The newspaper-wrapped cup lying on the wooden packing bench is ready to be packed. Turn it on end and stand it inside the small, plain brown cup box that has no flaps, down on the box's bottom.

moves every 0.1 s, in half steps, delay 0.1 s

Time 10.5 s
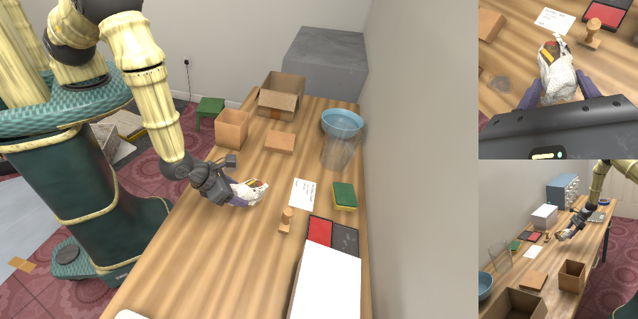C543 R503633361560576525539500408066e450516359

R492436568486480527500
R491442572486480527500
R491448575486482527500
R491452575484482526500
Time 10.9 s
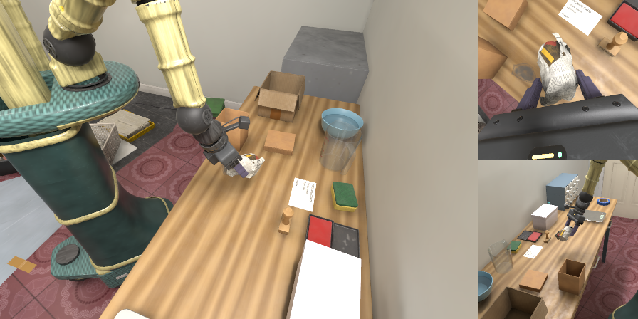C543 R501621375539589524552500415066e452498377

R491456575483480525500
R492460578482480526500
R493464579480480525500
R492468578480480522500
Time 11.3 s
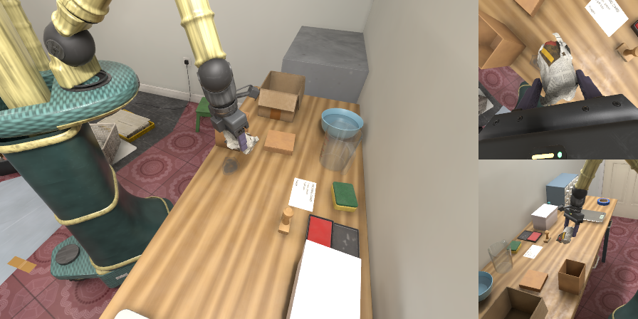C543 R499612392518597516564500423066e456489404

R490470577480482522500
R491476575477482523500
R493480576477480523500
R494484572477480520500
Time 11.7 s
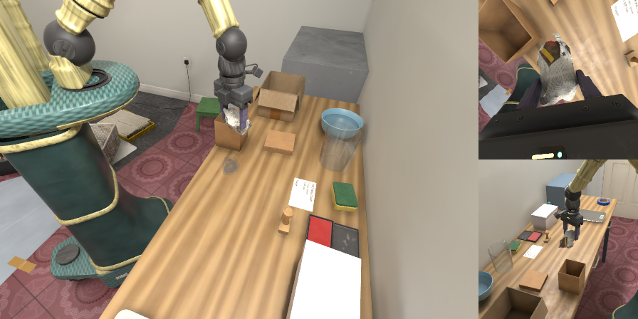C543 R498606408501600501575500433066e455487432

R494486569475480518500
R495490567475480518500
R494492565475480518500
R495496560475482516500
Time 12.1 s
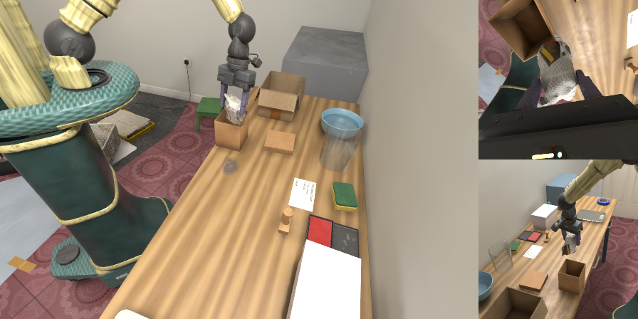C543 R496603423488598482584500446066e452491456

R496498556473482514500
R496500550473480514500
R497502549474480513500
R497504539476484511500
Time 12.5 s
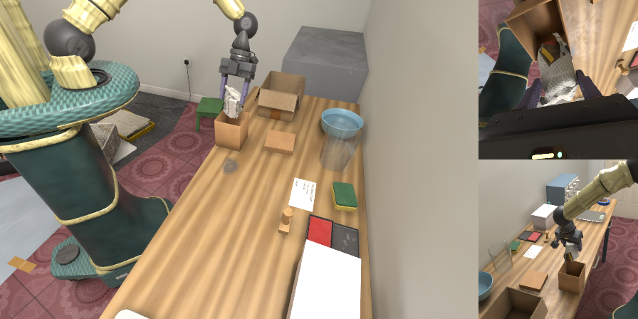C543 R495603435482590460591500459066e448500474

R499504527480486509500
R500502513489492504500
R500500503
hold
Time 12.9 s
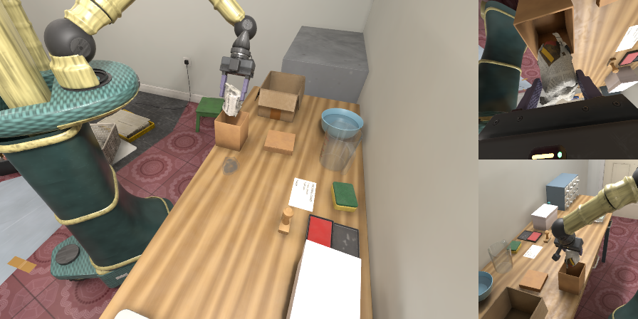C543 R495604440481583448594500466066e445508484

hold
R496528499
R491556498
R494576498
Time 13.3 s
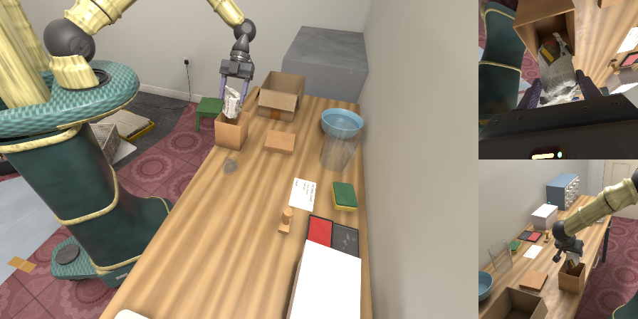C543 R494608440481584449594500466066e446509484

R498582499
R500576500
R500560500
R500546500
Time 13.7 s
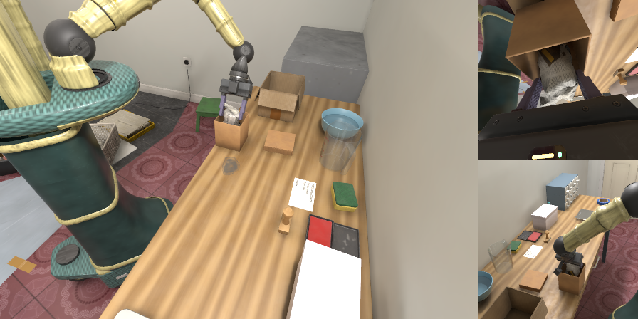C543 R494625440481584448594500466066e451520487

R500534500
R498528499
R500524500
R500518500
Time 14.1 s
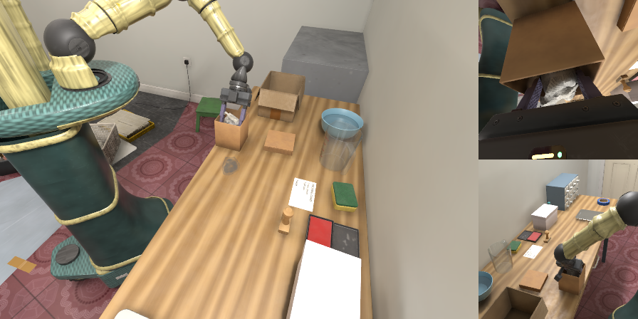C543 R494633440481584448594500466066e453527487

R500514500
hold
R499502502
hold
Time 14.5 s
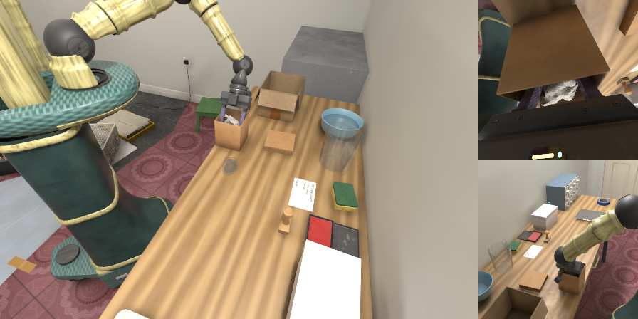C543 R494635440481584449594500466066e454529487

hold
R500502500502500501510
hold
R500500500
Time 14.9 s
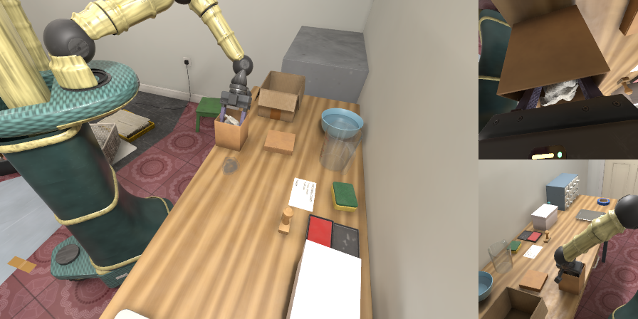C543 R494636440481584449594500466071e454529487

R499496502500500500496
R500486500
R500474500
R498462499
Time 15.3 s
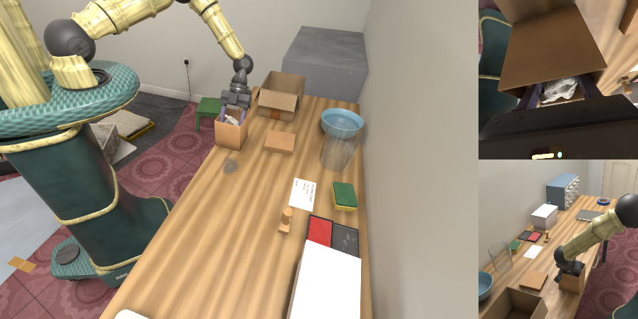C543 R494634440481584449594500466067e454529487

R498450499
R500432500
R500418500
R500412500
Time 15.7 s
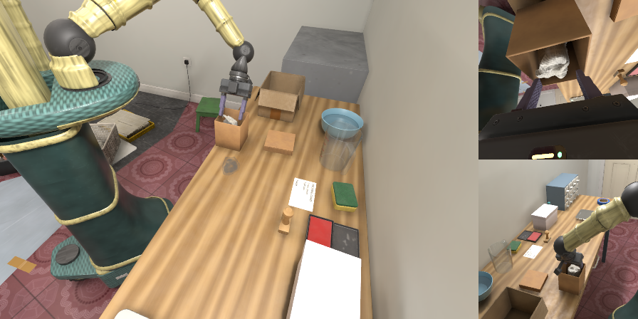C543 R494621440481584449594500466067e451520487

R498412499
R500424497499500502540
R500444500499500502540
R500468500500500500536
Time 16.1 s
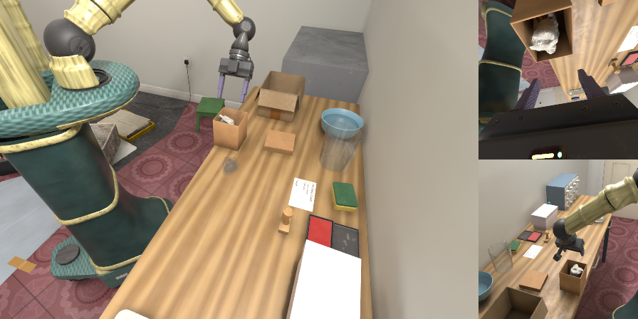C543 R494604440481584449594500466084e445508484

R500486500
hold
hold
hold
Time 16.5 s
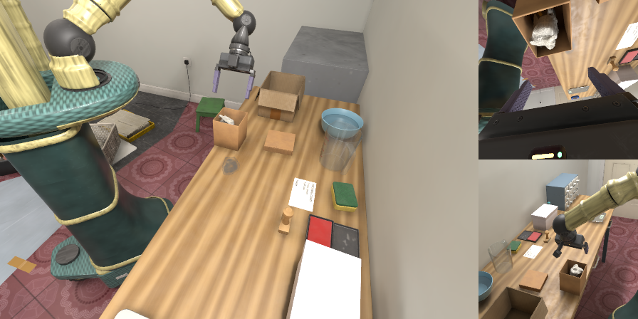C543 R494601440481584449594500466109e444505484

hold
hold
hold
hold
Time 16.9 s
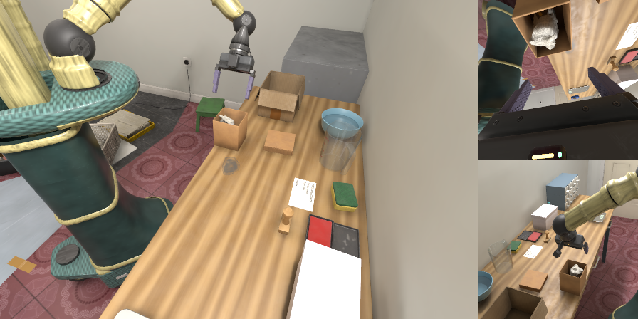C543 R494601440481584449594500466109e444505484

hold
hold
hold
hold
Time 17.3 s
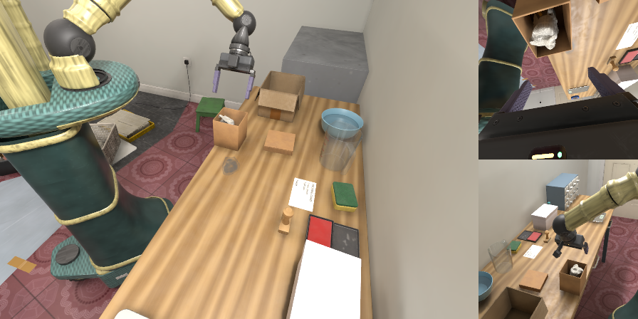C543 R494601440481584449594500466109e444505484

hold
hold
hold
hold
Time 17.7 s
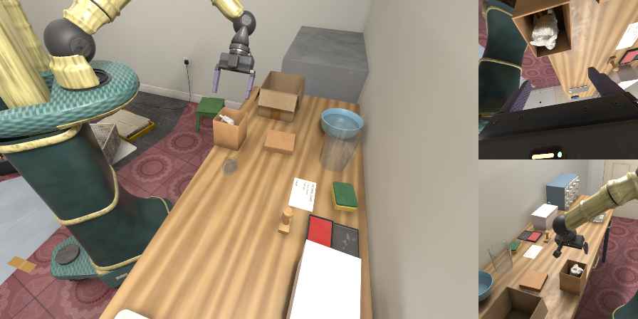C543 R494601440481584449594500466109e444505484

hold
hold
hold
hold
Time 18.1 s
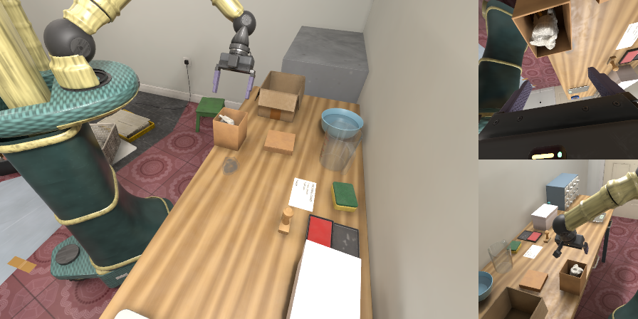C543 R494601440481584449594500466109e444505484

done
